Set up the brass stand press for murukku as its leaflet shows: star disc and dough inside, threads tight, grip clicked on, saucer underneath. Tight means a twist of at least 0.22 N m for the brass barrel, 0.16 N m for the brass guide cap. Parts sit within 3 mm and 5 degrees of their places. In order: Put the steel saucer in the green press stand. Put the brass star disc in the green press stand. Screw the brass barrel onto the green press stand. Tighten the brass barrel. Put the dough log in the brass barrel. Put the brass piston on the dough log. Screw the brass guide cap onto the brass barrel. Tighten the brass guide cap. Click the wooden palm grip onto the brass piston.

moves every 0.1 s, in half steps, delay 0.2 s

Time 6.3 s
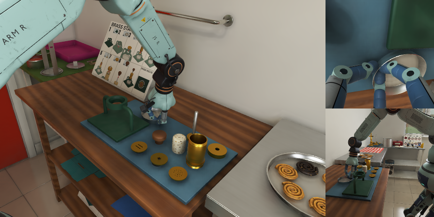C530 R502618439490596525466473590000t500490646i505503646m495503646e468500374

R499452502
R496426500500504500500
R487406494500508500500
R466406486497518501500
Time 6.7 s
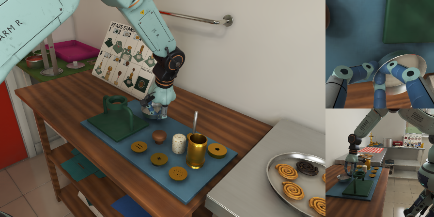C530 R502611439491596525467473590000t500490646i505504646m495504646e467497373

R444418477496530500500
R423442468493544500500
R408464462493552500500
R403478458496554500500
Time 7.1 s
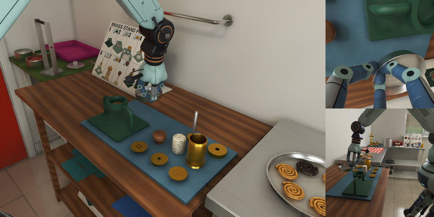C530 R493592435496597525483475595000t500490646i505504646m495504646e457482365

R401482459497556501500
R401484459497556501500
R401484459498556499500
R402486457501558498500
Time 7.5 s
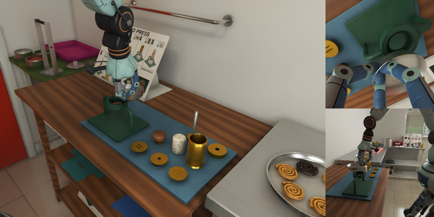C530 R472588426506597522524478594000t500490646i505504646m495504646e443469356

R400488456503558499500
R403498458503556499500
R413510462504550498500
R440524475503536499500
